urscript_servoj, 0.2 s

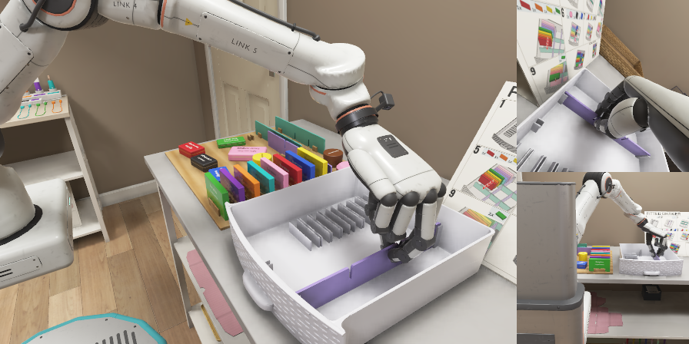R joints 27 45 70 -64 64 66, 665 -459 54, -6 -7 -100, 5 -100 7, 1, tips 21 54 177, 33 77 178, 9 76 179, -15 61 80, -31 59 72. Torso joints 434. Base. Camera 291 -730 406, 40 80 -45, 88 -47 -5
servoj([0.4790, 0.7899, 1.2189, -1.1188, 1.1187, 1.1490])
rq_move(254)
set_thumb([0.021, 0.054, 0.177])
set_index([0.033, 0.077, 0.178])
set_middle([0.009, 0.076, 0.179])
set_ring([-0.015, 0.061, 0.080])
set_little([-0.031, 0.059, 0.072])
set_torso([0.434])
set_base([0.000, 0.000, 0.0000])

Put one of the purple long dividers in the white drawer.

servoj([0.4791, 0.7917, 1.2191, -1.1191, 1.1179, 1.1505])
rq_move(249)
set_thumb([0.021, 0.053, 0.177])
set_index([0.033, 0.079, 0.178])
set_middle([0.009, 0.078, 0.179])
set_ring([-0.014, 0.061, 0.079])
set_little([-0.030, 0.059, 0.072])
